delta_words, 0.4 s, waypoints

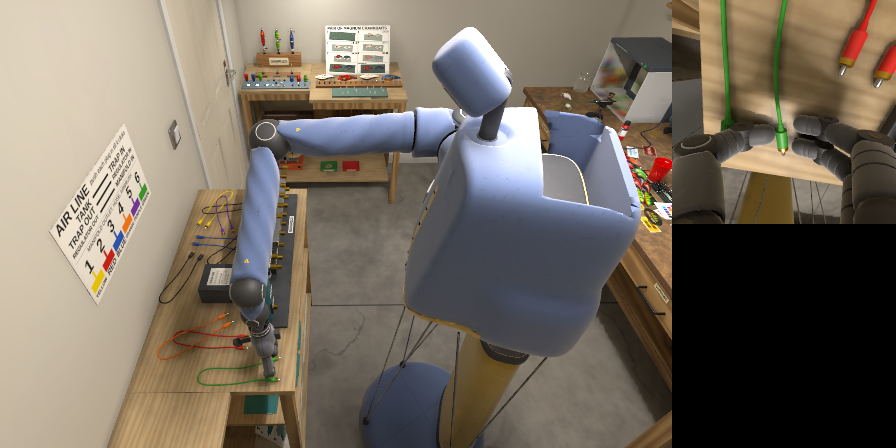R -205 1224 675, 6 100 2, -17 -1 99, 19, tips 0 -22 158, 15 20 159, -15 21 160. Base. Camera 2076, 0 69 73, 100 0 0

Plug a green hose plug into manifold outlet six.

R down 2 tipaway 0 close 12t500507500i500494501m500492500 B500500500
